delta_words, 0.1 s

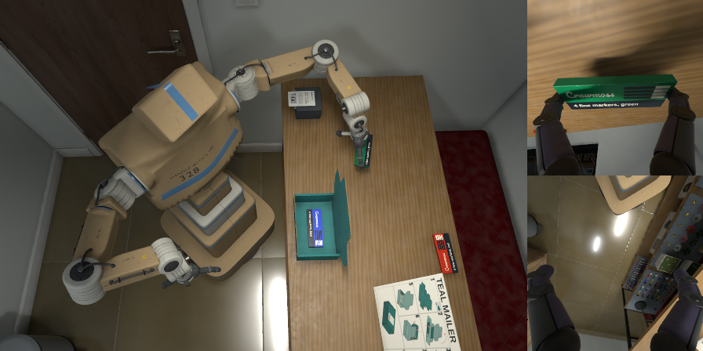R -275 1340 198, 1 100 1, 96 -1 29, 126, tips 0 -94 133, 0 92 134. L 367 1417 714, 32 94 -7, 20 0 98, 126, tips 0 81 142, 0 -81 142. Base. Camera 1501, -2 92 39, 100 3 0

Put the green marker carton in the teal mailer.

R right 0 tipaway 0t500500500i500501499 L left 66 up 14 near 8 tipaway 1 ccw 2 tipleft 5t500485505i500523508
